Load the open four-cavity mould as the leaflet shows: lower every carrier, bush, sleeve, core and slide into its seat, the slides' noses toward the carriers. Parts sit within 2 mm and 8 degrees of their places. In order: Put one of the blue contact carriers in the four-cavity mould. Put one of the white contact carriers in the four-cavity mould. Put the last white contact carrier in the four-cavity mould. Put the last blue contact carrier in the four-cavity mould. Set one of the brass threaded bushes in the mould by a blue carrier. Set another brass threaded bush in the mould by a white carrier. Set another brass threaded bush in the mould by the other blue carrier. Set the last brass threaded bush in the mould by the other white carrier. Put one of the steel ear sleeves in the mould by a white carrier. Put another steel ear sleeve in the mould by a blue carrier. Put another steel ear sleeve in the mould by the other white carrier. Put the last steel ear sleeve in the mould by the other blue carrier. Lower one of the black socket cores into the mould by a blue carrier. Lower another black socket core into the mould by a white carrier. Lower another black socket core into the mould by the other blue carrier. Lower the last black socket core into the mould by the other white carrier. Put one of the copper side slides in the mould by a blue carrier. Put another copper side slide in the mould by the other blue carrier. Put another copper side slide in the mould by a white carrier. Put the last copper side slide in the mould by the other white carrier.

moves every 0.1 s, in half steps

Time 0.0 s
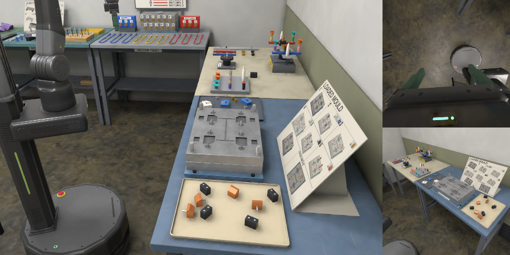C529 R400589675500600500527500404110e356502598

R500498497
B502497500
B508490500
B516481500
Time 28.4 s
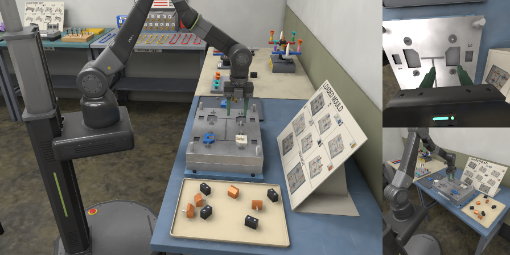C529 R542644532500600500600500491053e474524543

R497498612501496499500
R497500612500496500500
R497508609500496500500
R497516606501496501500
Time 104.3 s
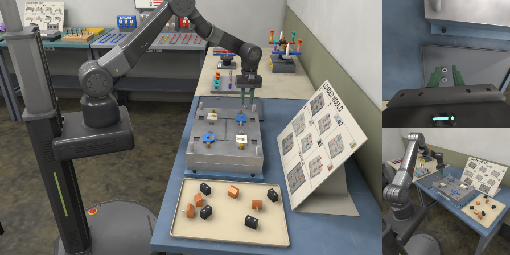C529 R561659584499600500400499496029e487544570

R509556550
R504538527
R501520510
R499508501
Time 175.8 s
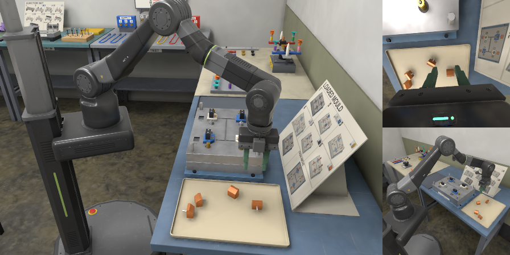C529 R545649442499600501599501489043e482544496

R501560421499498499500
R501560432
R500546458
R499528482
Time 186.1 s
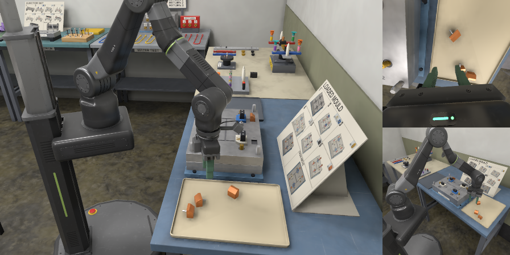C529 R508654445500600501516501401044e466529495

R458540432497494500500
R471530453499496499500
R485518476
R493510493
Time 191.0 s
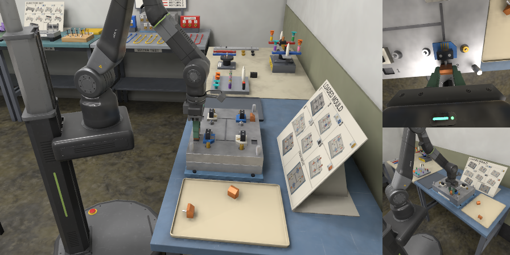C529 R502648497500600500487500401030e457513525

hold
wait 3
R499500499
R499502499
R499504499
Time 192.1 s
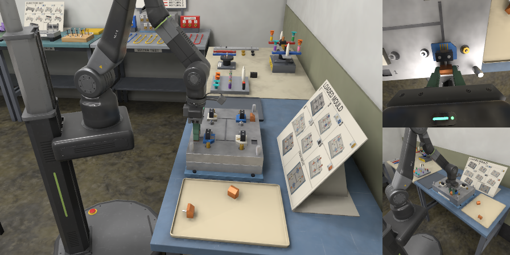C529 R502650497500600500487500401030e459514524

R499506501
hold
hold
R499502501500500500514
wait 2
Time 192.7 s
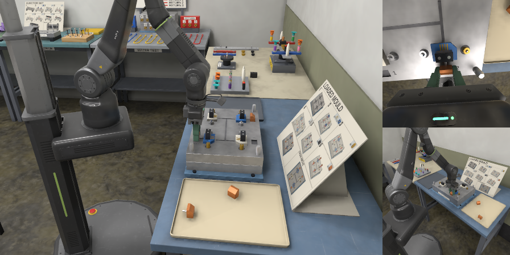C529 R502651497500600500487500401030e459515524

hold
hold
hold
hold
hold
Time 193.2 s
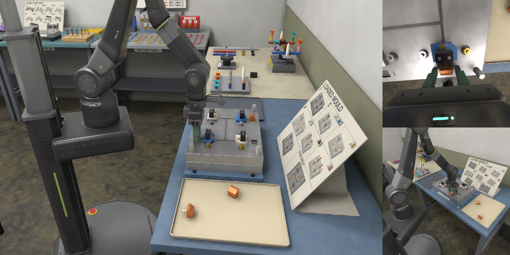C529 R502651497500600500487500401044e460515524

R496484501
R497470500
R497458494
R496452484
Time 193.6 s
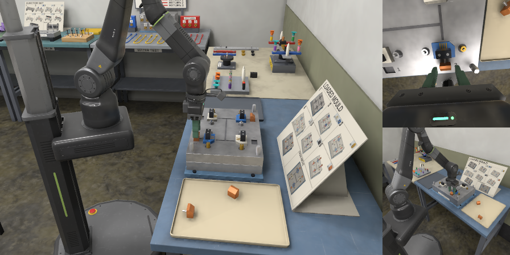C529 R501644496500600500487500401044e455512525

R496458459
R495472432
R493486409
R491496399500502500500
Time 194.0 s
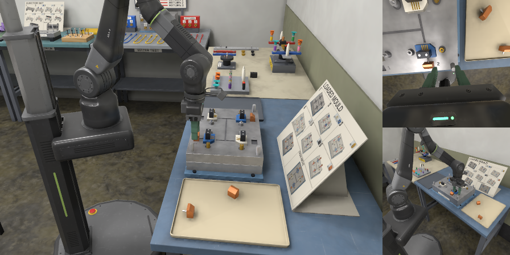C529 R500639480500600500487500401044e451511519

R490506395
R491514397
R491526399
R491536402
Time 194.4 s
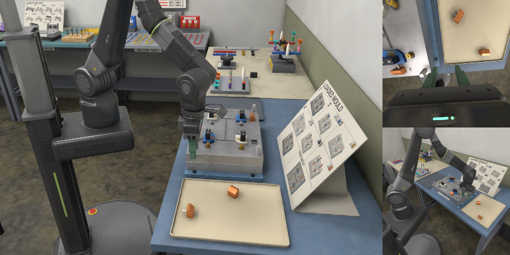C529 R498644457500600501486501401044e455517506

R491542405
R491544405499502499500
R491546405
R491546408
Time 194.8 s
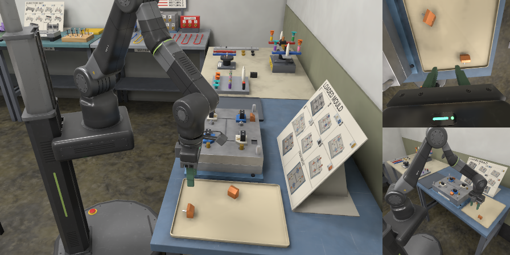C529 R497654436500600501485501401044e460527491

R492544418
R494538431
R496526456
R497514480499502501500
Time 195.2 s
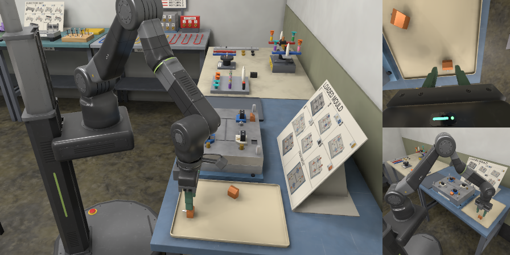C529 R496661424500600501485501401044e463536480

R499508496
R499504501
R499502501
hold
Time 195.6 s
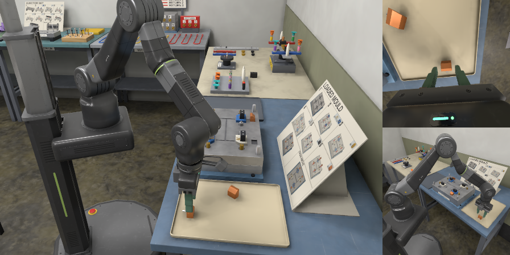C529 R496662423500600500484500401044e463537479

R499500501
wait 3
R499504501
R497510503
R497518503
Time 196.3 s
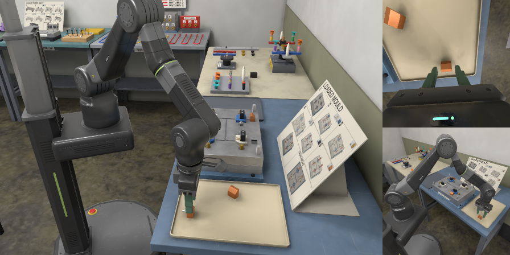C529 R495664423500600500484500401044e464538478

R499520501
R499520501
R499518501
R499514501
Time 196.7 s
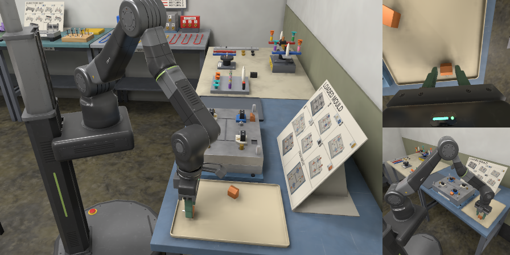C529 R495668423499600500484500401044e465541477

R499508501
R499502501
hold
R499498501499500499475
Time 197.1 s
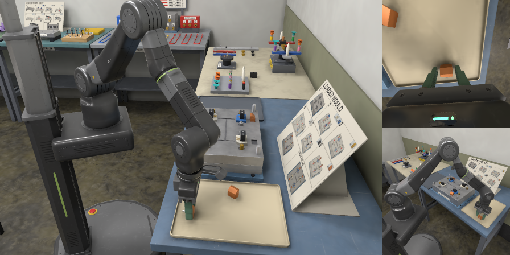C529 R495670423500600500484500401044e465541477

hold
hold
hold
hold
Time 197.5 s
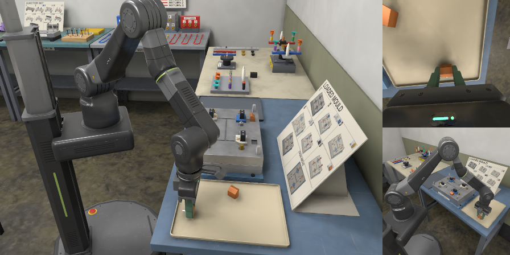C529 R495670423500600500484500401030e465541477

hold
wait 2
R504490507
R513480519
R529466539
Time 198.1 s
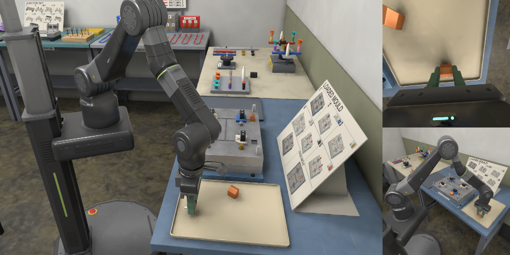C529 R497667425500600500484500401030e465540478

R545454557
R556444569
R560442573
R560442573503498500500
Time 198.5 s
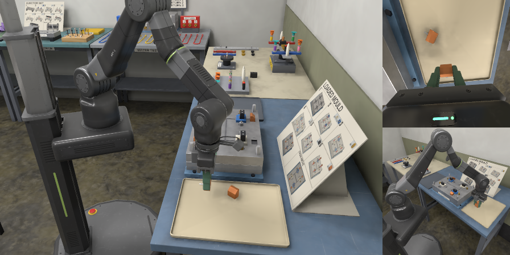C529 R510656440500600499485499401030e468533490

R559440571
R559440571
R559440574
R560444576500498500500
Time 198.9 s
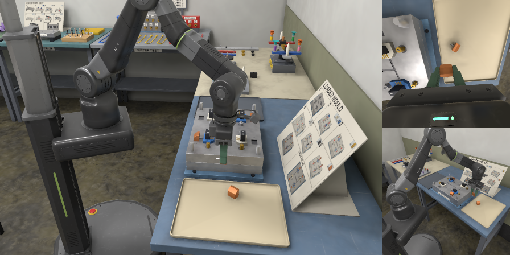C529 R522645454500600500485500401030e469527502

R561450577
R564462580
R567472583
R568484584
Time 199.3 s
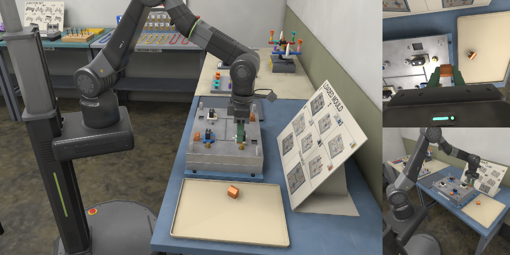C529 R538636473500600500486500401030e472526513

R567494583
R561506577500498500500
R554516567
R536534546
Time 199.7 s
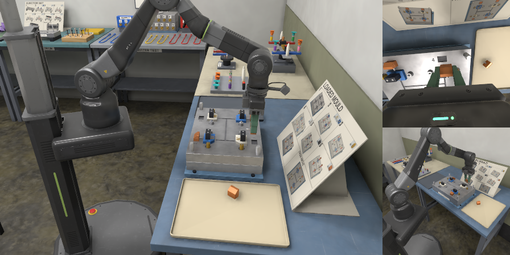C529 R552639488499600500487500401030e479530521

R518544524
R504542510500500497500
R497532503
R497518500
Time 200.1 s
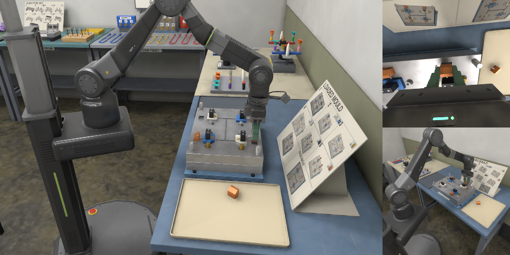C529 R553647490500600500487500401030e484535521

R497508500
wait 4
R499498501
hold
hold
hold
R496498501
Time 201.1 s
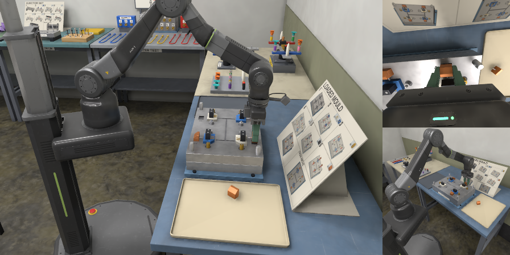C529 R553648490500600500487500401030e484535521

R496500501
R497502500
R497504500
R497504500
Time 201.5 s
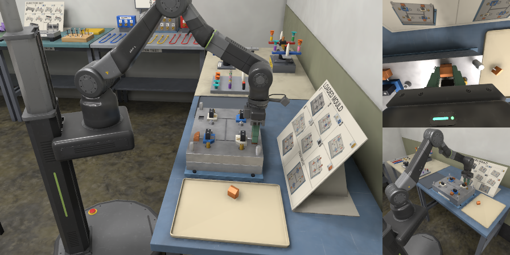C529 R553649490500600500487500401030e484536521

R497506503
R499506501
R499504501
hold
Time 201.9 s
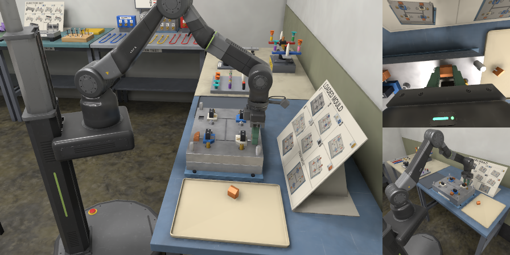C529 R553651490500600500487500401030e485536521

hold
R497500500500500500514
hold
hold
hold
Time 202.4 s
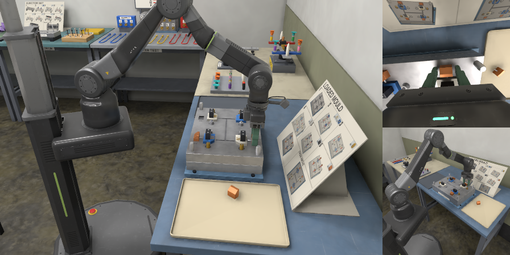C529 R553651490500600500487500401044e485537521

hold
hold
R497484503
R497470503
R496458499500498500500
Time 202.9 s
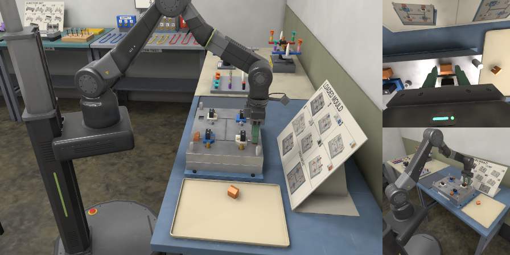C529 R553647490500600500487500401044e484535521

R493454490500494500500
R486460474500486500500
R476472459500476500500
R470486446500468500500
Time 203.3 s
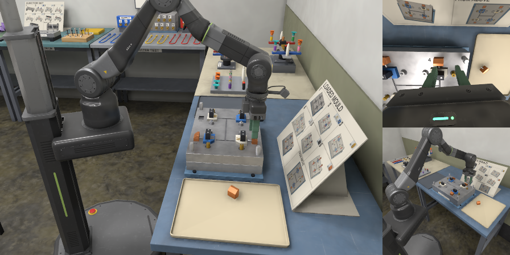C529 R549640483500600500501500400044e480531519

R467494440500466500500
R465502436500464500500
R465508436500464500500
R465518436500464500500
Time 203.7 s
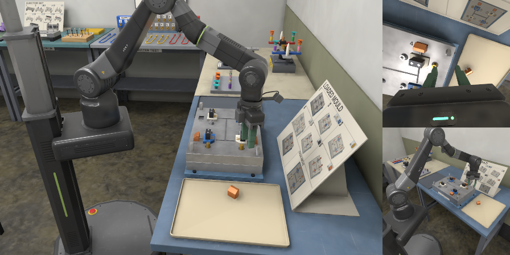C529 R542641469500600501527501404044e477531512

R467528435499464499500
R467540435499462499500
R465548436500462500500
R465550436500464500500
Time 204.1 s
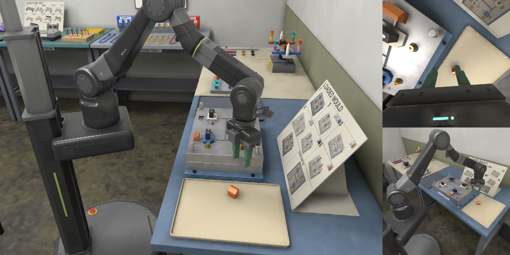C529 R535651455500600501553501415044e478535502

R465548436497466500500
R470544446497468500500
R475538457500474500500
R485526473500484500500
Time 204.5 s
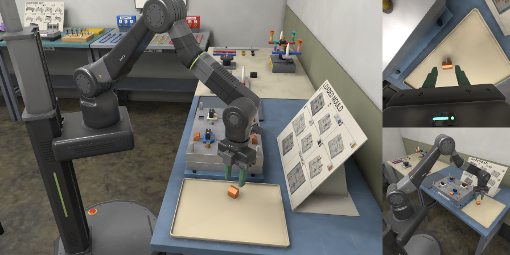C529 R530660443500600501570501429044e479541494

R490516487
R496508499499498499500
hold
R499502501
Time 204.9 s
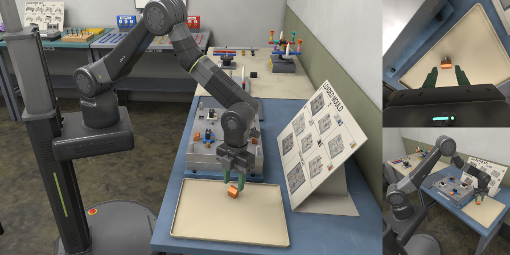C529 R529662442500600500571500430044e479543492

hold
hold
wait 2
R499504501
R499510501
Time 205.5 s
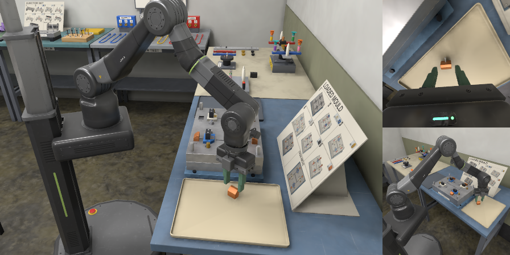C529 R529663442500600500571500430044e479543492

R497516503500498500500
R497518503
R499520501
R499518501
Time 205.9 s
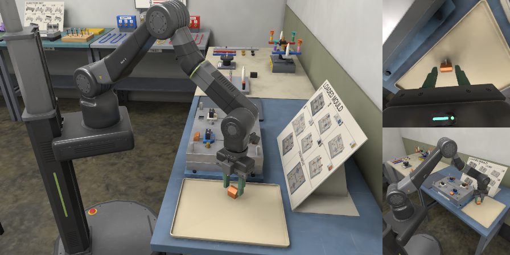C529 R529667443500600500572500431044e481546491

R497514500
R497506500
R499500501
R499498501500500500475
hold
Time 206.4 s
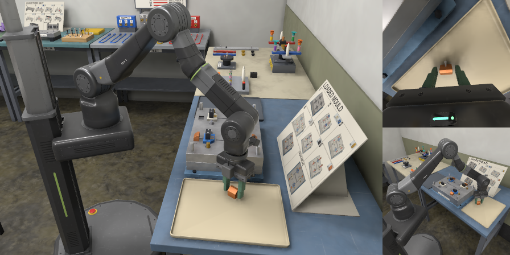C529 R529669443500600500572500431044e482547491

hold
hold
hold
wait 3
R497484503
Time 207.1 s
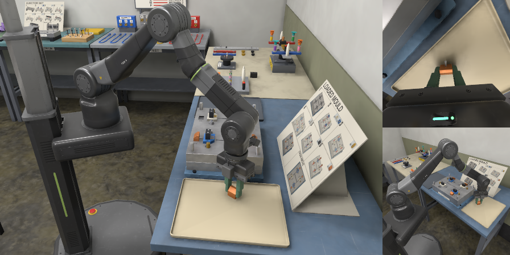C529 R529669442500600500572500431030e482547491

R496466507500502500500
R493444521500506500500
R490428538500510500500
R485420556500514500500
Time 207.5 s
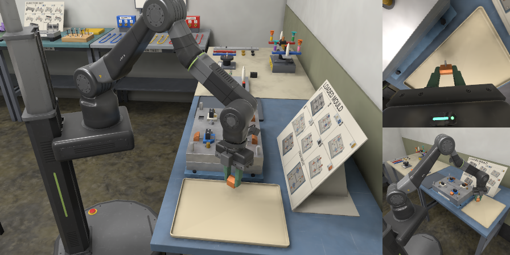C529 R528659447500600500569500428030e478539495

R481422569500520500500
R481428578500522500500
R479432579500522500500
R479438585500522500500
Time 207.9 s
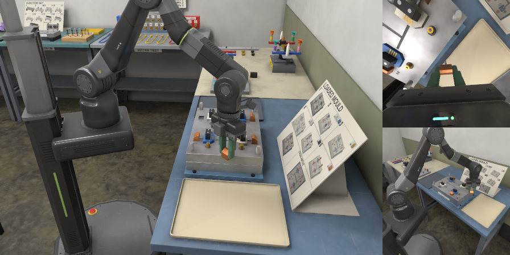C529 R524644463500600499557499418030e469525507

R478446589501524501500
R476464596501526501500
R475480600500528500500
R472490603500528500500
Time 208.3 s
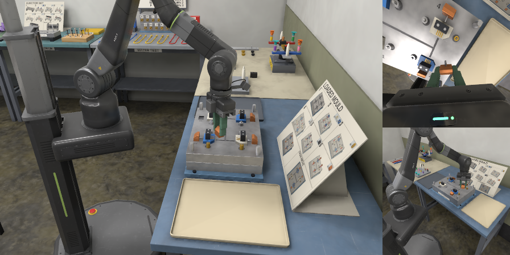C529 R520636483500600499540499408030e460516520

R472496603501528499500
R473498604503528500500
R473498604501528501500
R475498603500530500500
